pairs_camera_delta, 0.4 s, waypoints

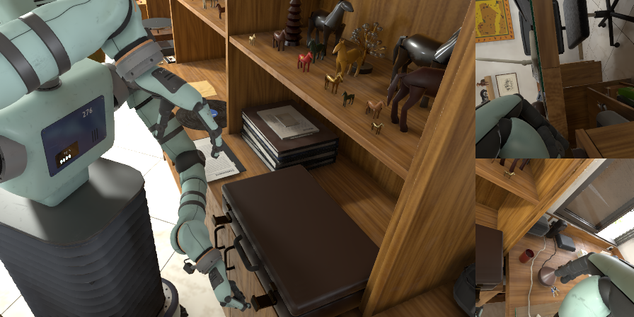R -76 -27 519, -1 81 58, 92 23 -31, 81, tips 13 -10 103, 18 89 104, 3 90 105. L 22 331 784, 78 55 30, -7 -40 91, 0, tips 18 -37 67, 15 -39 104, 5 -37 62. Camera 773, 0 -81 -58

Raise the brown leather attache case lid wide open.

R: position x=-1 y=+0 z=+0 rotation rx=+0.0 ry=+0.1 rz=+0.0 | L: position x=-3 y=-21 z=-17 rotation rx=+4.7 ry=+5.7 rz=-7.1 thumb thumb_x=+0 thumb_y=+0 thumb_z=+0 index index_x=+0 index_y=-1 index_z=+1 middle middle_x=+0 middle_y=+0 middle_z=+0
